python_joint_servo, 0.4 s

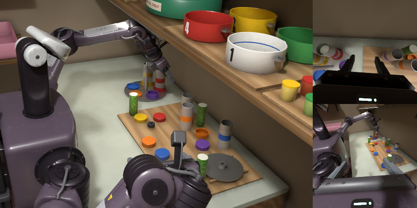R joints 87 119 -41 116 -76 87 -122, 254 -321 327, 21 91 -36, 98 -22 0, 110. L joints 126 55 -113 80 -69 6 -67, 653 374 154, 55 -2 -83, -5 -100 0, 61. Torso joints 527. Base. Camera -40 -868 827, 40 77 -50, 90 -43 5
right.servo_j([1.525, 2.075, -0.708, 2.020, -1.331, 1.526, -2.131])
right.gripper.move(0.110)
left.servo_j([2.195, 0.965, -1.970, 1.391, -1.199, 0.106, -1.175])
left.gripper.move(0.061)
torso.move(0.527)
base.move(0.000, 0.000, 0.000)

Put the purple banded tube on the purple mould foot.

right.servo_j([1.531, 2.077, -0.716, 2.024, -1.331, 1.524, -2.133])
left.servo_j([2.082, 0.949, -1.866, 1.539, -0.977, 0.054, -1.213])
torso.move(0.529)
